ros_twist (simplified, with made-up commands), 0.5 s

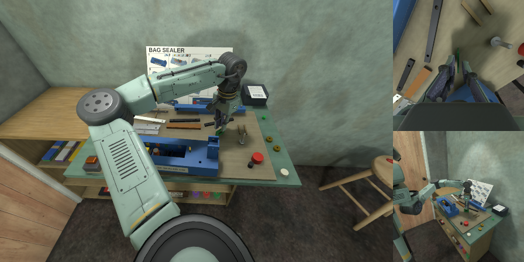R 684 -123 75, 0 0 -100, -81 -58 0, 15. Base. Camera 236 -3 520, 69 -2 -73, -4 -100 0

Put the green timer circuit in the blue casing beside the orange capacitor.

twist: {linear: {x: 0.000, y: 0.002, z: -0.029}, angular: {x: 0.00, y: 0.00, z: 0.00}}
gripper: {position: 0.015}
cmd_vel: {linear: {x: 0.000, y: 0.000}, angular: {z: 0.000}}
